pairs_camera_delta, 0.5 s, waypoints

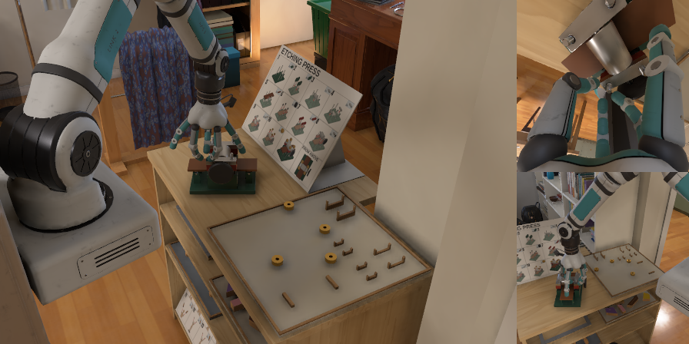R -138 -50 1377, -10 86 50, 1 50 -87, 27, tips 0 -21 146, 95 -31 143, 14 18 146, -12 17 146, -89 -29 145. Base. Camera 842, -1 -83 -55

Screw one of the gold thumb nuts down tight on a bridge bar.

position x=-2 y=-33 z=-22 rotation rx=+0.0 ry=-0.1 rz=+0.1 grip=+2 thumb thumb_x=+0 thumb_y=-1 thumb_z=+0 index index_x=+13 index_y=-4 index_z=-9 middle middle_x=+0 middle_y=+0 middle_z=+1 ring ring_x=-1 ring_y=+2 ring_z=+0 little little_x=-23 little_y=-7 little_z=-15 | base forward=+0 left=+0 turn_left=+0.0
